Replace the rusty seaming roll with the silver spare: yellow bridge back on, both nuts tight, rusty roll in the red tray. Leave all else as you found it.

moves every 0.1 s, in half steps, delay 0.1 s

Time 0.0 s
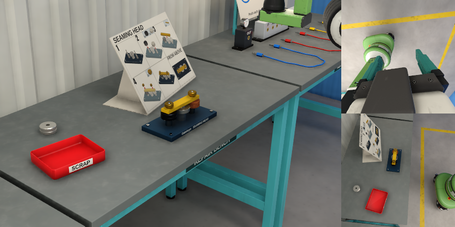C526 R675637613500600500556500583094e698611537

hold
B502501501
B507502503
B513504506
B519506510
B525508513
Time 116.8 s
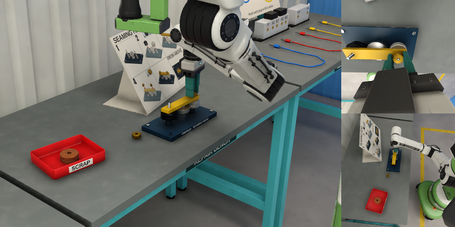C526 R528675660500600500554500584029e576635592

R500500500500612500500e502498500
R500500500500612500500e506494501
R500500500500610500500e498502498
R498500500500610500500e498502500
R498500500500610500500e502498500
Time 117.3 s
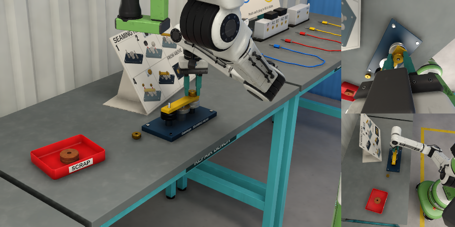C526 R528675660500600500600500499029e576635592

R498500500500610500500e498502500
R500500500500612500500e498502500
R500500500500612500500e502498500
R500500500500610500500e498502500
R498500500500610500500e498502500
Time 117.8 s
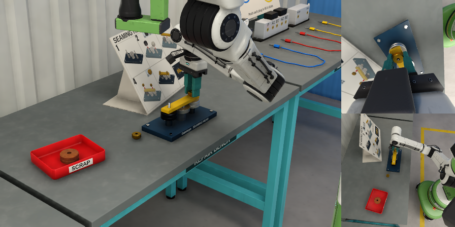C526 R528675660500600500551500414029e576635592

R498500500500612500500
R500500500500604500511e479522495
R500500500500568500500
R500500500500530500500
hold
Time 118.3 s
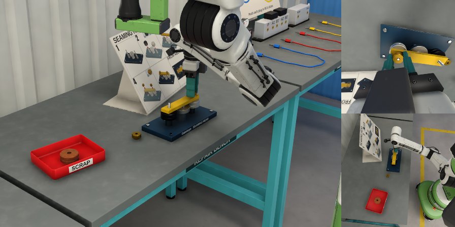C526 R528675661500600500465500406029e573638591

R500500500500502500500
hold
hold
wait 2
R500498500500454500500
R500498500500408500500
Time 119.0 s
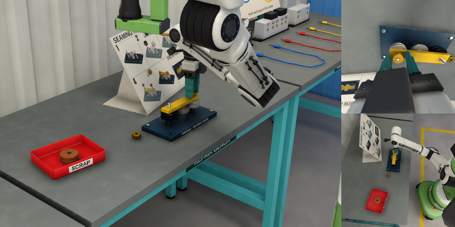C526 R528675660500600500465500406040e572639591

R502498500500390500500
R500500500500388500500
R500500500500388500500
R500498500500388500500
R500498500500388500500
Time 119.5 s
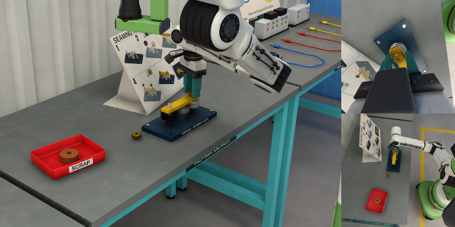C526 R528675661501600500568500427040e582627595

R500500500500388502500e514480504
R500500500500388502500e504494501
R500500500500388500500e500500500
R502498500500388498500e498502500
R500500500500388500500e500498500
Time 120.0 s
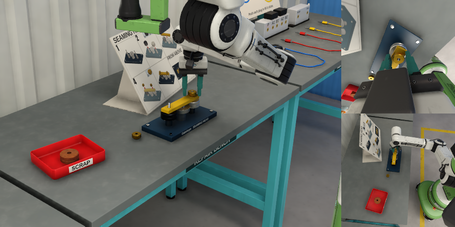C526 R528675661500600500598500521040e583624595

R500500500500388500500e498502500
R502500500500388500500e500500500
R500500498500388500500e500500500
R500498498500388500500e500502500
R500498500500388500500e500498502
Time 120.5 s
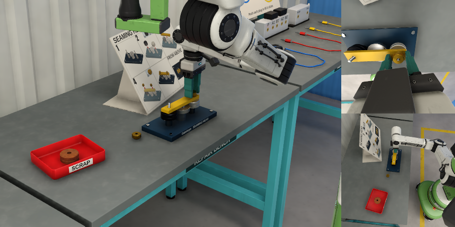C526 R528675661500600500542500591040e583624595

R500500500500388500500e498502500
R500500500502388500500e500500500
R500500500502388500500e500502500
R500498500500388498500e498502500
R500500500500394498482e498500502
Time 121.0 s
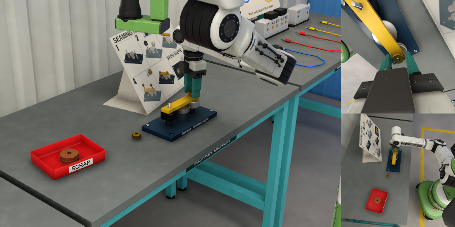C526 R528675661500600500435500576040e583624595

R500500500500430500500
R500500500500470500500
R500498500500496500500
R500498500500512500500
R500498500500550500500
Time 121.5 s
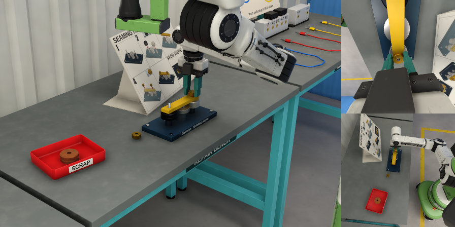C526 R528675660500600500415500553030e584623596

R500498500500588500500
R500498500502608500500e474544486
R500498500502610500490
R500498500500610500500
R500498500500610500500e477526490
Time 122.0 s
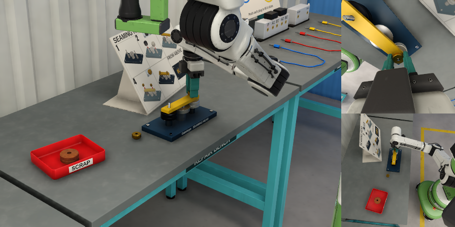C526 R528675660500600500493500600029e577633592

R500498500500610500500e487514494
R500498500500610500500e496504497
R500498500500612500500e502500500
R500498500500612500500e502500500
R500498500502610500500e502500500
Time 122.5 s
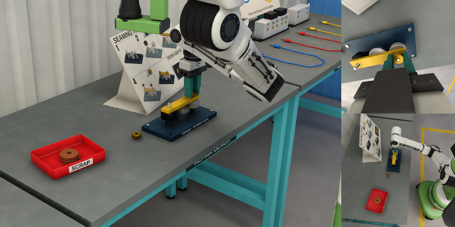C526 R528676661500600500575500566029e575635592

R500498500502610500500e504494501
R500498500500610500500e498500500
R500498500500612500500e496502499
R498498500500612500500e502498502
R498498500500610500500e500500500
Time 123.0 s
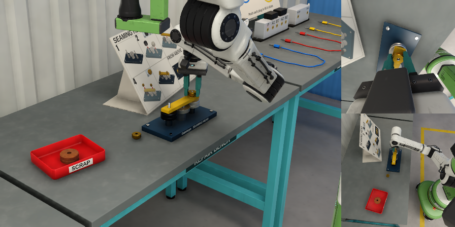C526 R528676661500600500592500462029e576635592

R498498500500610500500e498502500
R498498500500610500500e502498500
R498498500500610500500e498502500
R498498500500610500500e496504499
R498498500500612500500
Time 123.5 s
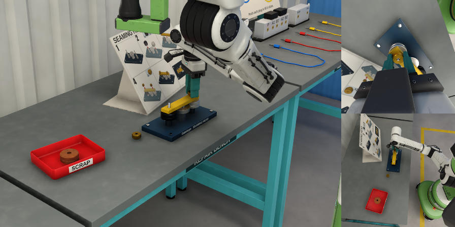C526 R528676661500600500526500404029e575635592

R498498500500604500511
R498498500500568500500
R498498500500530500500
R498498502502510500500
hold
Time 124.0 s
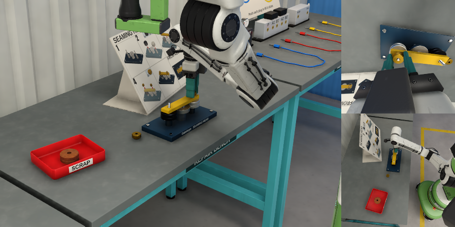C526 R528676661500600500465500406035e571640590

hold
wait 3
R500488498498488500500
R498474498498474500515
R491456491500452500500
R477450480500432500500e537452520
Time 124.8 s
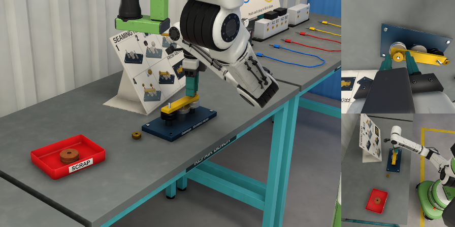C526 R528673660500600500473500404040e572638591

R461462465500414500500e543444521
R447482453500404500500e528460515
R433496440498400502500
R425500435498400502500
R424502433500400500500
